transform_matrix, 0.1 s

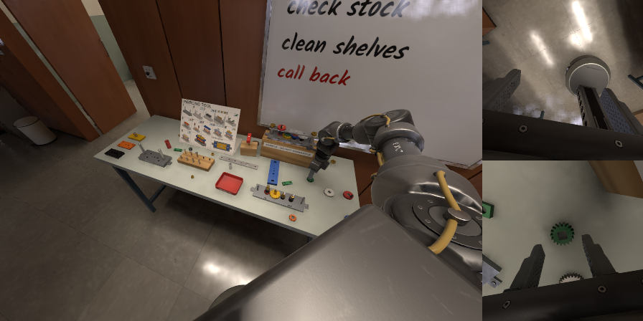R 437 -659 58, 0 0 -100, 26 -97 0, 53. L 466 429 470, 0 0 -100, 0 -100 0, 110. Base. Head -28 46. Camera 121 -38 753, 61 -33 -72, -47 -88 0
right matrix: 0.965 0.261 0.000 0.437 0.261 -0.965 -0.002 -0.659 0.000 0.002 -1.000 0.058; gripper: 0.053
left matrix: 1.000 0.001 0.000 0.466 0.001 -1.000 0.000 0.429 0.000 0.000 -1.000 0.470; gripper: 0.110
base: 0.000 0.000 0.000
head: -0.487 0.801

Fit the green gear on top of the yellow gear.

right matrix: 0.965 0.261 0.001 0.437 0.261 -0.965 -0.003 -0.659 0.000 0.003 -1.000 0.031
